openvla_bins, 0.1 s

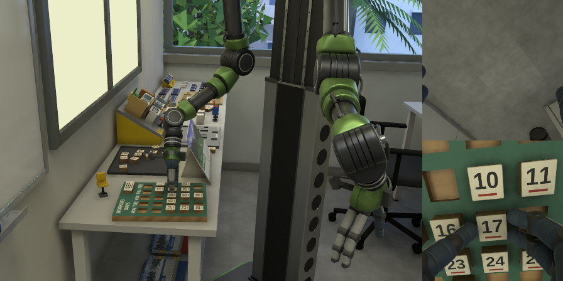R -138 164 1569, -3 94 33, -3 -33 94, 30, tips 0 -24 145, 12 23 147, -12 23 147. L 305 210 896, -3 94 33, 74 -20 64, 126, tips 0 75 145, 12 -74 147, -12 -74 147. Base. Camera 720, 3 -94 -33

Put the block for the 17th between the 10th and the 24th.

128 127 127 128 128 128 63 128 128 128 128 128 128 128 128 128 128 128 128 128 128 128 255 128 128 128 128 128 128 128 128 128 128 128 128
